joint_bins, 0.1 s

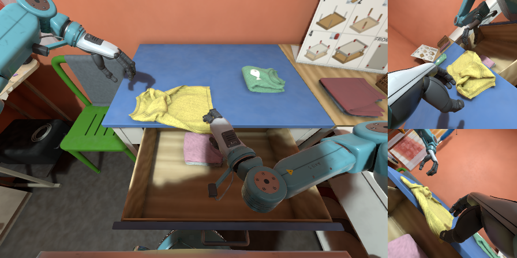R joints 82 36 -107 144 -26 -92 92, 470 -50 820, 63 21 -75, 71 23 67, 51, tips 15 14 124, 21 80 126, 4 80 126. L joints 98 38 -62 53 114 -89 -70, 643 247 887, 1 -14 -99, -6 99 -14, 42, tips 15 -18 124, 22 -76 125, 4 -76 126. Torso joints 142. Base. Head 0 55. Camera 218 0 1181, 57 0 -82, 0 -100 0

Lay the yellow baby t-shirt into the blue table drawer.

128 128 128 127 128 129 128 140 128 127 128 128 129 128 128 129 128 128 128 128 128 128 128 128 113 128 128 128 128 128 128 128 128 128 128 128 128 128 128 128
